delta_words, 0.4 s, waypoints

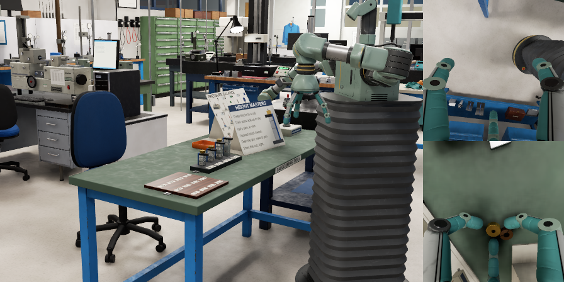R 315 591 2766, 0 100 0, 20 0 -98, 41, tips 0 -28 132, 24 14 133, -25 15 132. L 315 278 1636, 0 100 0, -13 0 99, 142, tips 0 82 147, 71 -41 147, -71 -41 147. Base. Camera 582, 0 22 98, 100 -1 0

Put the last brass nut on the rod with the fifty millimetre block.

R down 2 tipaway 0 close 9t500505500i496498500m504498500 L right 0 B500500500
